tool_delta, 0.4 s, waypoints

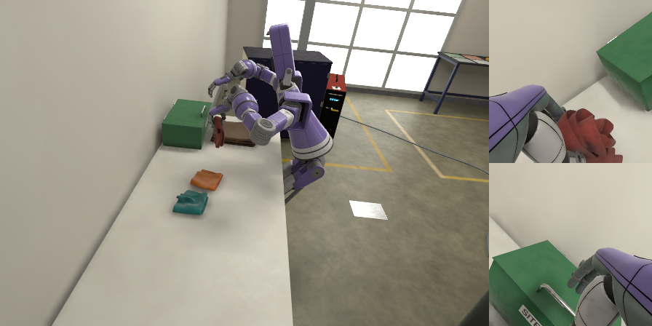R -108 709 1834, -17 98 -4, -96 -18 -21, 60, tips 15 10 124, 21 84 125, 4 84 125, -12 85 122. L -84 728 1463, 0 100 0, 100 0 -5, 13, tips 15 -26 125, 22 -55 125, 3 -53 126, -13 -49 122. Base. Camera 991, 5 54 84, 100 -9 0

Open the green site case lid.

R500501500500500500501t500499500i500500500m500500500r500500500 L499500500500500500487t501480495i499509497m501507496r500502499 B502474499
